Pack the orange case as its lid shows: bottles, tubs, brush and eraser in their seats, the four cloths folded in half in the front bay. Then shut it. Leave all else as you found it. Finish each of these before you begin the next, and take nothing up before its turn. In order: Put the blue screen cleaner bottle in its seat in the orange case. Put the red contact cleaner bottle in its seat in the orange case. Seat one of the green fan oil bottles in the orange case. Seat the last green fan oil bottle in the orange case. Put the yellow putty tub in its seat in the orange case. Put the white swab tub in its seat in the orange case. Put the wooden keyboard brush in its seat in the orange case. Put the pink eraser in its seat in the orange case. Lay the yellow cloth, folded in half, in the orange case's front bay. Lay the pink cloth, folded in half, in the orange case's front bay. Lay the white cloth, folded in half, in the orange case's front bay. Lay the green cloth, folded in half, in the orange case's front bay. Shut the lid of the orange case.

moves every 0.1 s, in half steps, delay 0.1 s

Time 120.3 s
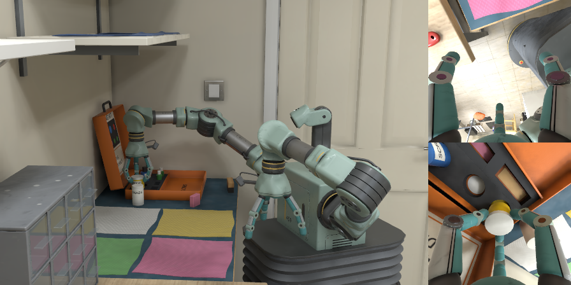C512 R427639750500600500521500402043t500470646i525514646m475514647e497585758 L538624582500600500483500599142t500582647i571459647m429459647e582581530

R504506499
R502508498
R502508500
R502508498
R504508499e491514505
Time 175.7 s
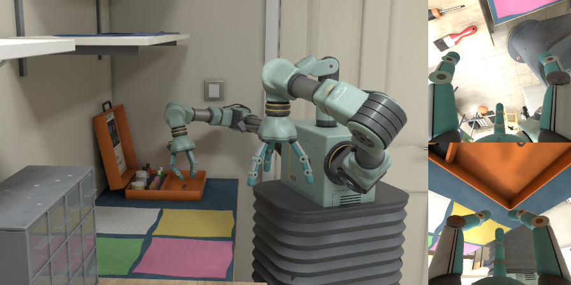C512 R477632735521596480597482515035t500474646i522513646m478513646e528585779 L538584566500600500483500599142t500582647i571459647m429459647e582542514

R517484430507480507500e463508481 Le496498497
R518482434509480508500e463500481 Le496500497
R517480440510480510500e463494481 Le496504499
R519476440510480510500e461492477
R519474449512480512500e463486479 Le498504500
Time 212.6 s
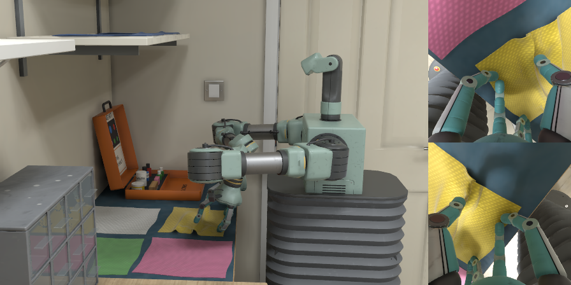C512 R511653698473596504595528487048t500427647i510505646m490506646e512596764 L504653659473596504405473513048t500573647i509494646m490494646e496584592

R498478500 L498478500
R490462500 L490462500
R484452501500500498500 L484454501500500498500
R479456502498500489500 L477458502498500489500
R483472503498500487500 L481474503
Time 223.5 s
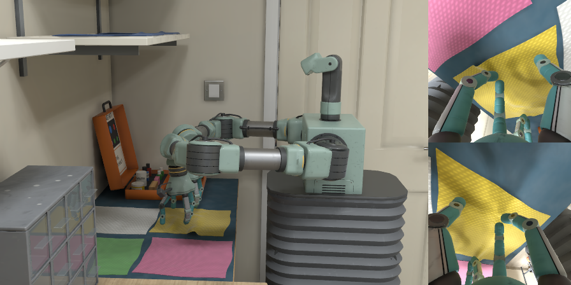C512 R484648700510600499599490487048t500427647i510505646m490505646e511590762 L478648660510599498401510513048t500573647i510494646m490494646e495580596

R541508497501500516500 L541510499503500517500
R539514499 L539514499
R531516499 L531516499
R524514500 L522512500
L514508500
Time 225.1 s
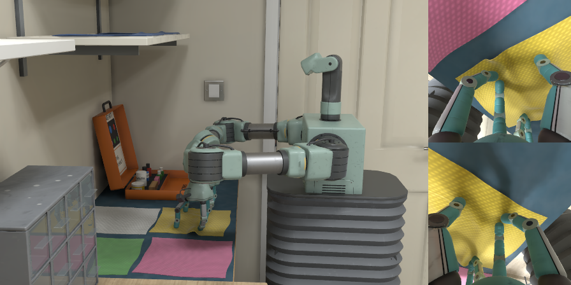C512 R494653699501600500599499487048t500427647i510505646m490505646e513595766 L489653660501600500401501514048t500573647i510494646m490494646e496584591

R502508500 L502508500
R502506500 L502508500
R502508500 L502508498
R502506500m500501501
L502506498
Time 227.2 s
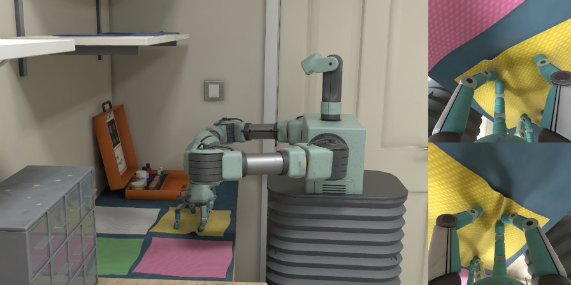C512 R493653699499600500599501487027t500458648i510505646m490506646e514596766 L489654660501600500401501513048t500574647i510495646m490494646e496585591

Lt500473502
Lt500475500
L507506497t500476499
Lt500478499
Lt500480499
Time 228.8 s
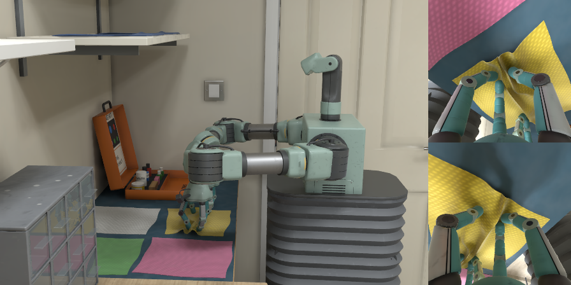C512 R493653699499600500599501487026t500460648i510505646m491506647e514596766 L487653660499600500401499513017t500526649i510494646m490494646e496584591

Rt500516499
Rt500520496
Rt500520496
Rt500519496
Rt500518496
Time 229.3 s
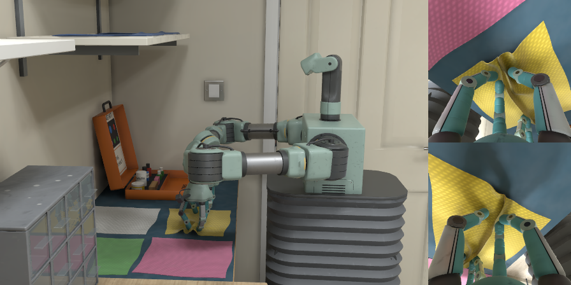C512 R493653699498600500599502487014t500472649i507504646m493504646e513595766 L487653660499600500401499513017t500526649i510494646m490494646e496584591

Rt500518495
Rt500517495
Rt500517494
Rt500517494
hold
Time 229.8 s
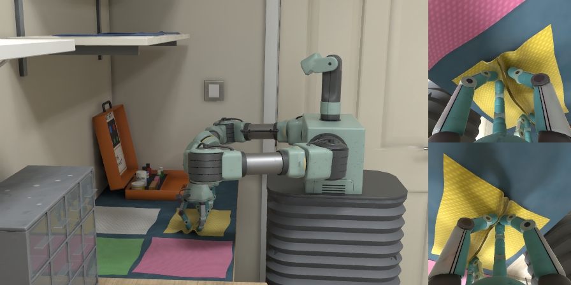C512 R494653699500600500599500487002t500490645i506506646m494506646e514596766 L488653660499600500401499513017t500526649i510494646m490494646e496584591

hold
Ri499495499
Lt500485497i495503499m505503499
Lt500483496
Lt500483495
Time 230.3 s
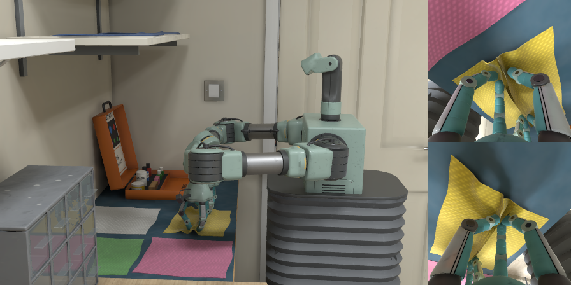C512 R493653699500600500599500487003t500492646i506508647m494508647e514596766 L488653660499600500401499513015t500524648i509494646m490494646e496584591

Lt500483494
Lt500484493
Lt500485494
hold
hold
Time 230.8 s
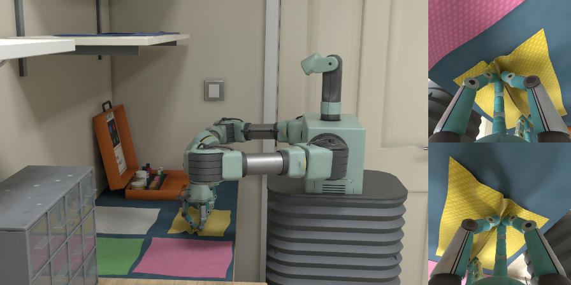C512 R493653699500600500599500487003t500492646i506509647m493508647e514596766 L488654660500600500401500514002t500511646i506495646m493494646e496585591

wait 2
R504504499 L509502497
R504500499 L509500497
R504496499 L507494497
R504490499 L504488499
R504484499 L504482499
R504478499 L502476500
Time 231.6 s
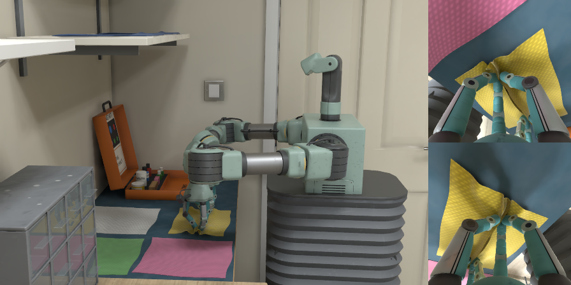C512 R494653699501600500599499487004t500492646i507509647m493508647e513595766 L488653660501600500401501514003t500509646i506493646m493492647e496584591

R502474500 L504474501
R502474500 L502474500
R502474500 L502476500
R502476500 L502476500
R502476500 L502476500
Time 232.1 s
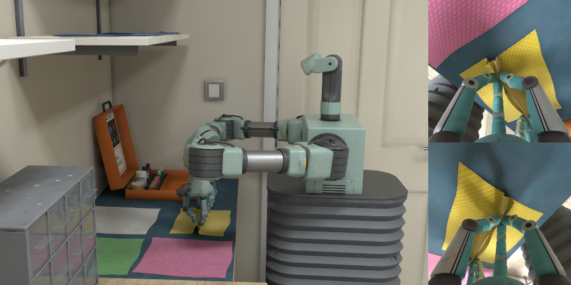C512 R494648699501600500599499487004t500492646i507509647m493509647e513592766 L489648660501600500401501514003t500509646i506493647m493492647e497581591

R502478500 L502478500
R502482500 L502482500
R502486500 L502486500
hold
hold
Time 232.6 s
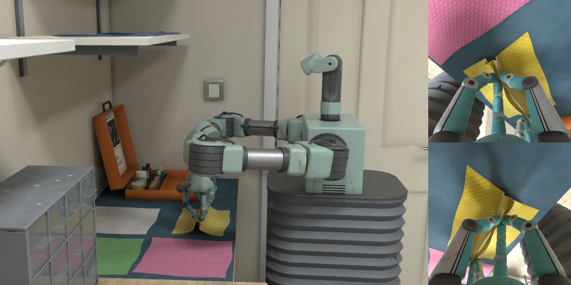C512 R494645699501600500599499487004t500493646i507509647m493509647e513590766 L489645660501600500401501514003t500509646i506493647m493492647e497579591

hold
hold
hold
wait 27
R502490498 L502490500
R502484500 L502484500
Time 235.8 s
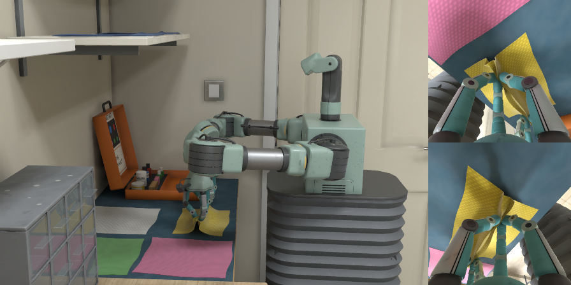C512 R494644699501600500599499487004t500493646i507509647m493509647e513589766 L489645660501600500401501514004t500508646i506492647m492491647e497579591

R502470500 L502472500
R502460502502500502500 L502462500
R502452502 L502452502500498502500
R502448502 L500448502
R499444504 L499446504
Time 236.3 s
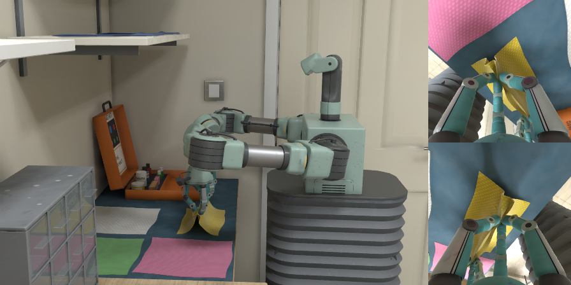C512 R494637699500600500599500487004t500493646i507509647m493509647e513584766 L488637660500600500401500513004t500508646i506492647m492491647e497574591

R497444506 L499446506
R492444509500498500500 L496446511
R492446513 L496446513500498500500
R489448518500496500500 L495448517500496500500
R486450522500494500500 L492450521500494500500
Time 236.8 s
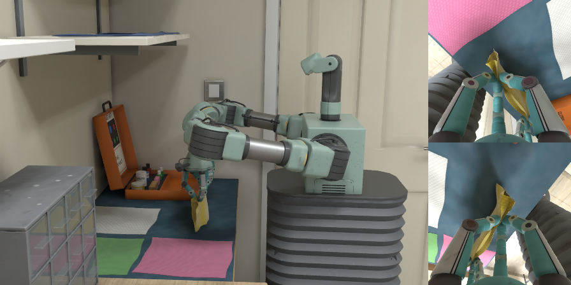C512 R492626701500600500599500488004t500493646i507509647m493509647e514576767 L487627662500600500401500512004t500508646i506492647m492491647e498567593

R484452523 L492452523500494500500
R481454525500494500500 L490452525500494500500
R481458525500494500500 L490454525502494500500
R484460523500494502500 L490458525500494500500
R487468518 L493466519
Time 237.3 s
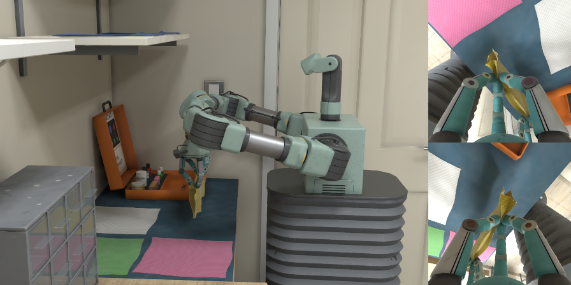C512 R488618706500600500600500492004t500493646i507509647m493509647e516570769 L485618667500600500400500508004t500508646i506492647m492491647e498562597

R492474513500496500500 L496474513500496502500
R497484508 L499486508
hold
hold
L502496498
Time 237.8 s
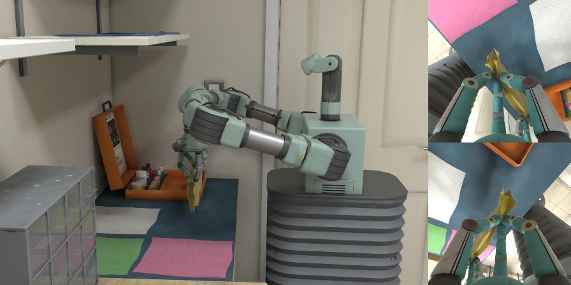C512 R486615708500600500600500494004t500493646i507509647m493509647e518567770 L484615669500600500400500506004t500508646i506492647m492491647e498559600

R502498500
hold
hold
hold
L502498498
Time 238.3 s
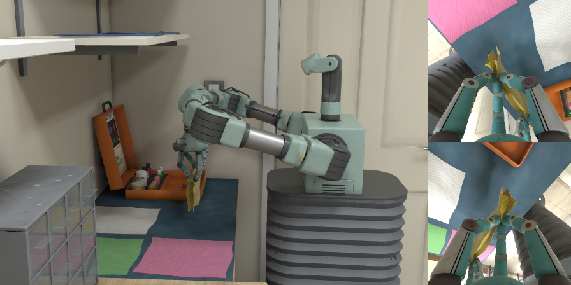C512 R486615708500600500600500494004t500493646i507509647m493509647e518567770 L484615669500600500400500506004t500508646i506492647m492491647e498559600

hold
hold
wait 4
B500501497
B501505486
B502509471
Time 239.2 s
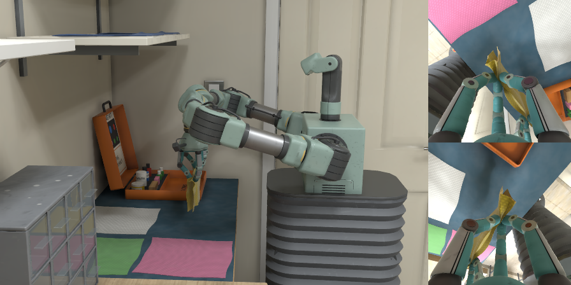C512 R487615709500600500600500493004t500493646i507509647m493509647e518567770 L484615669500600500400500506004t500508646i506492647m492491647e498559600

B503514457
B504518445
B505522435
B506523429
B506524426
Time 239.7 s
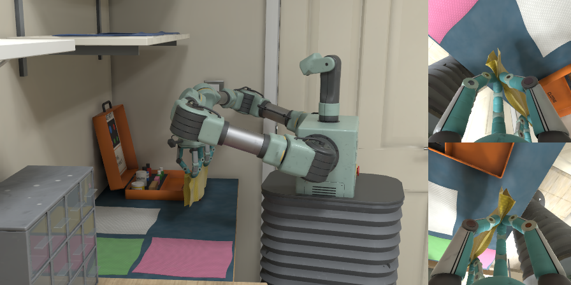C512 R492615721500600500597500475004t500493646i507509647m493509647e533567775 L482615683499600500403500525004t500508646i506492647m492491647e485559611

B506524426
B506523430
B505520438
B504517448
B503513461
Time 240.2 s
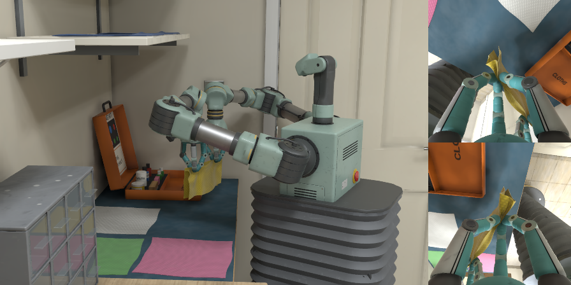C512 R503615735500600500587500451004t500493646i507509647m493509647e556567777 L483615701500600500413500549004t500508646i506492647m492491647e468559631

B502508475
hold
hold
hold
hold
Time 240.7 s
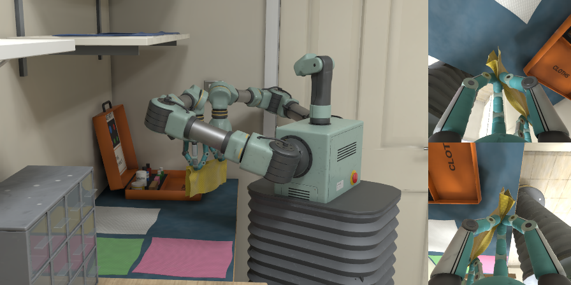C512 R506615738500600500584500446004t500493646i507509647m493509647e564567777 L484615705499600500416500554004t500508646i506492647m492491647e464559638

hold
hold
hold
hold
hold
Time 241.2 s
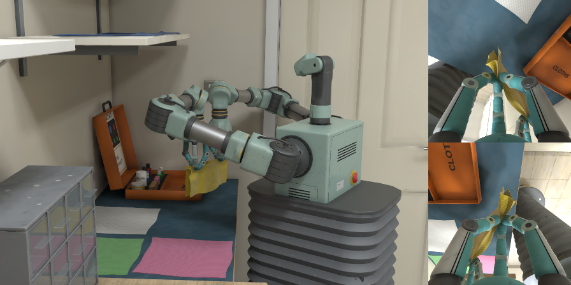C512 R506615738500600500584500446004t500493646i507509647m493509647e564567777 L484615705499600500416500554004t500508646i506492647m492491647e464559638

hold
hold
hold
hold
hold
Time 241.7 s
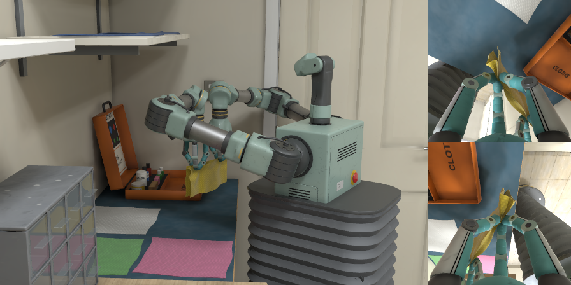C512 R506615738500600500584500446004t500493646i507509647m493509647e563567777 L484615705499600500416500554004t500508646i506492647m492491647e464559638

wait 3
R495498505502498500500 L497498504502498500500
R487498514504496503500 L492498509504496503500
R475498526506492503500 L486498522506492503500
R465498538507488505500 L478498531507488505500
R455498549509486506500 L473498540507486505500
R449498556511484508500 L470498543509484508500
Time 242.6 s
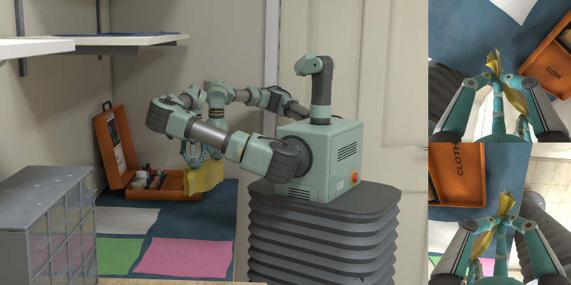C512 R500615744498600504587503451004t500493646i507509647m493509647e563565776 L481615710497600503413496549004t500508646i506492647m492491647e464560640

R447498558511482508500 L467498547511484508500
R445498557511482508500 L467498547510482510500
R445496557511482508500 L467498547510482510500
R443498557510484510500 L467498547508482510500
R445498557510484510500 L467498547508484510500
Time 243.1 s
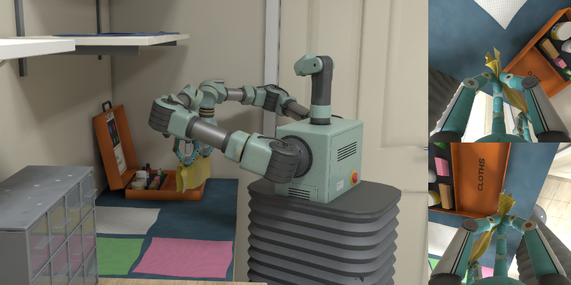C512 R490615755493599509592510462004t500493646i507509647m493509647e560564774 L474615719491599509408488538004t500508646i506492647m492491647e466560644

R445498557510484510500 L469498549508484510500
R445498557510482510500 L469500549510484510500
R445498557510484510500 L469500549510484510500
R445498555510484512500 L467498549508484510500
R443498555510484512500 L467498549508484510500
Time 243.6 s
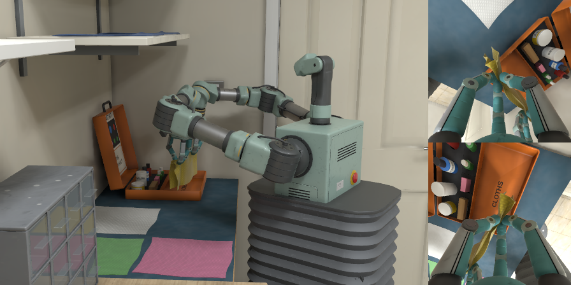C512 R478615768485598515595518473004t500493646i507509647m493509647e557565771 L467615730484598513406481527004t500508646i506492647m492491647e468561651

R443498555510484512500 L467498549508484512500
R443498555510484512500 L469498549508482512500
R446498553508484512500 L469498551508482512500
R445500555508484512500 L469500551508484512500
R448502554508486514500 L469504551508486514500
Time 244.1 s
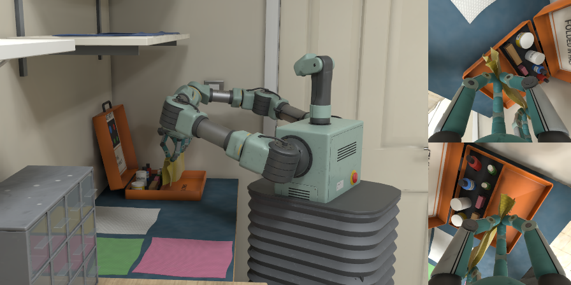C512 R466615780476595518595527486004t500493646i507509647m493509647e551567768 L460615741475596515405473514004t500508646i506492647m492491647e473562660

R450508554510490514500 L469508549508490514500
R457514549509492516500 L469514547507492516500
R462518544509496516500 L470516543507496516500
R471518536507498516500 L475518536508498514500
R481516525506500511500 L483514525506500511500
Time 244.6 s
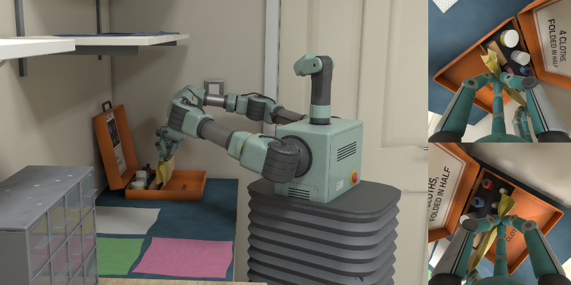C512 R456618791466591521593536493004t500493646i507509647m493509647e545572763 L453618751465592518407463506004t500508646i506492647m492491647e478566669

R492508513 L490508512
L497502504
R500498498502500502500
R503496496
hold
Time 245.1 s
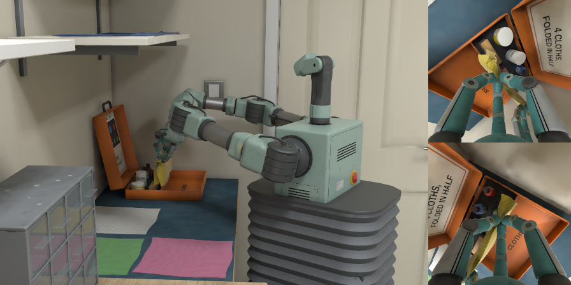C512 R453620794462589523591540494004t500493646i507509647m493509647e545575763 L451620754461590520409460506004t500508646i506492647m492491647e480568671

hold
hold
hold
hold
hold
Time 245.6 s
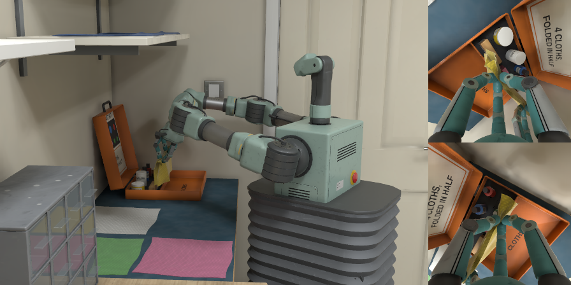C512 R453620794462589523591541494004t500493646i507509647m493509647e545575763 L451620754462590520409460506004t500508646i506492647m492491647e480568671

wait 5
R507502495 L505502497
R509508494 L507506495
R515516495 L513516494
R519524493 L518524493
R525528494 L523530494
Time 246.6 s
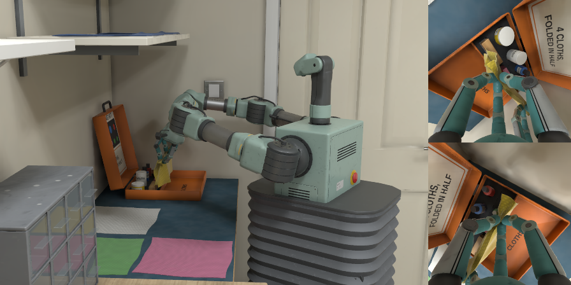C512 R454621793462589523591540494004t500493646i507509647m493509647e546575765 L452621754462590520409460506004t500508646i506492647m492491647e479569671

R528532493 L525532494500500502500
R532532493 L530530493
R534530492500500502500 L532530493
R536528492 L534528492500500502500
R540526493499500504500 L536526494
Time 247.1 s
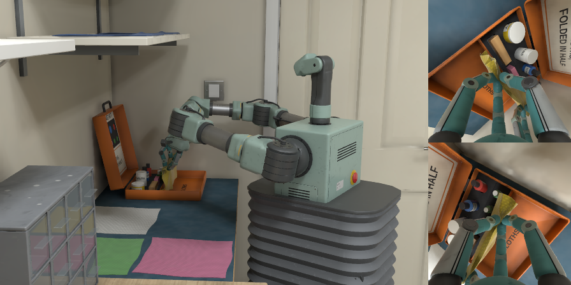C512 R459628793461589523591541494004t500493646i507509647m493509647e553579771 L457628753461590520409459506004t500508646i506492647m492491647e478571671

R540524495e537530529 L538524493499500504500
R542524493 L540524495
R540524495500500502500 L540524495501500504500
R540524493501500504500 L538526495
R536526494 L536526492
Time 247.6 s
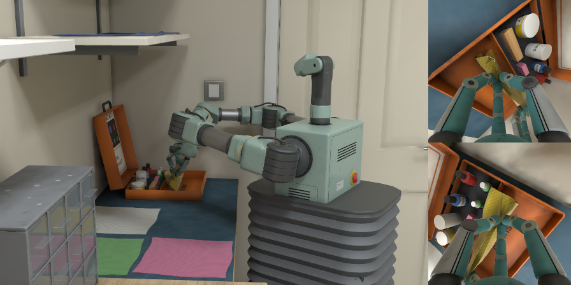C512 R467633792460589523590543494004t500493646i507509647m493509647e562583778 L464633753459589520410457506004t500508646i506492647m492491647e478574671

R536526494 L536528492500500502500
R534530494500500502500 L534530494499500504500
R532532493 L531532495
R531534495499502504500 L529534495501500504500
R529534495 L527534495
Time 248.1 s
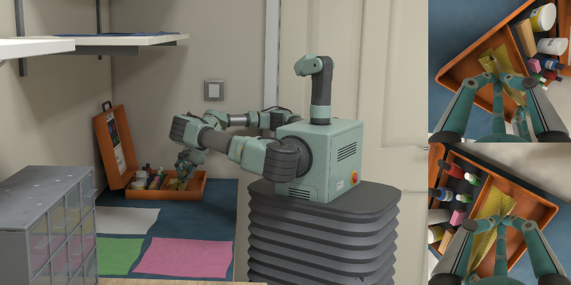C512 R474640792458587524589545494004t500493646i507509647m493509647e569587783 L471640752457588520411455506004t500508646i506492647m492491647e479576673

R529532495501500504500 L527532495
R525528494 L525530494500500502500
R521524496 L521522496
R515516497500500502500 L517516497500502502500
R509508495 L509508497
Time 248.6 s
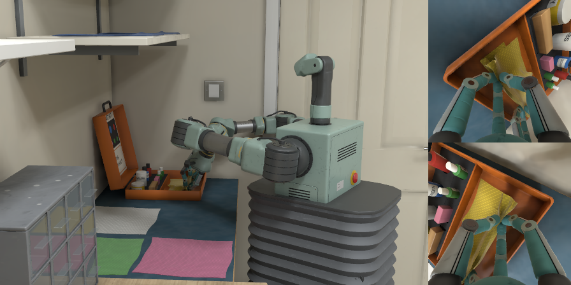C512 R479647791456586524588547494004t500493646i507509647m493509647e575592785 L476647752455587520412453506004t500508646i506492647m492491647e480580675

hold
R503498496
L501498496
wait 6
Rt500495500i503497500m497497500
Rt500492498
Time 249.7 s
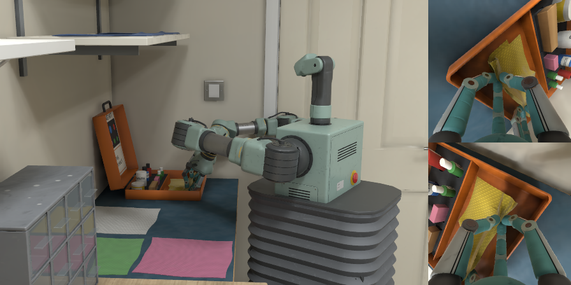C512 R480648791455586524588547494004t500493646i507509647m493509647e577593786 L477648752455587520412453506004t500508646i506492647m492491647e480581675

Rt500489500
Rt500486502
Rt500483503
Rt500483502
Rt500484501
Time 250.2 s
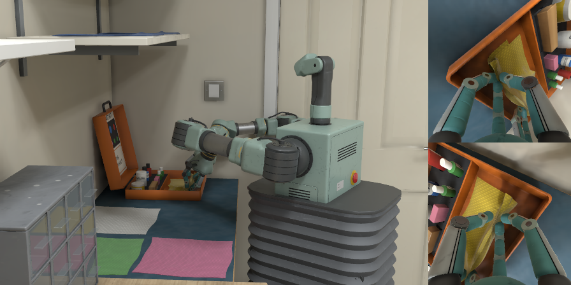C512 R480648791455586524588547494015t500476647i510506647m490506647e577593786 L477648752455587520412453506004t500508646i506492647m492491647e480581675

Rt500483500
Rt500483499
Rt500485499
Rt500491499
hold
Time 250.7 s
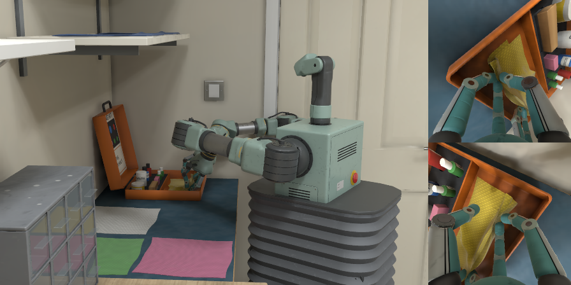C512 R480648791455586524588547494032t500450647i510506647m490506647e577593786 L477648752455587520412453506004t500508646i506492647m492491647e480581675

hold
Lt500505500i504502500m498503499
Lt500509499
Lt500511501
Lt500514502
Lt500517503
